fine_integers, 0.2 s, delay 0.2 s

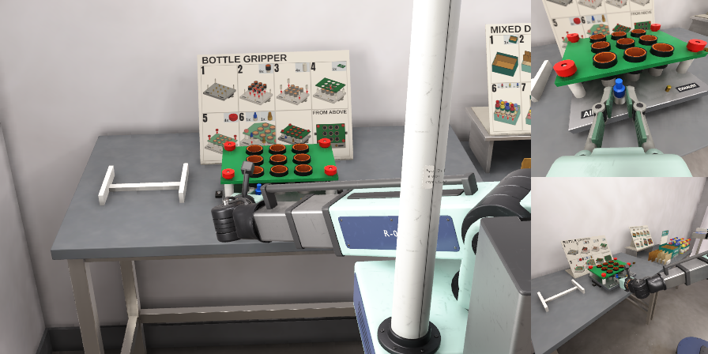R 634 372 70, 92 -26 -28, -28 -96 0, 21. Camera -847 385 923, 88 -2 -48, -4 -100 -3
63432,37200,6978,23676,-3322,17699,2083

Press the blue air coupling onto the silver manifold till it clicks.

63451,37213,6586,23657,-3307,17735,999
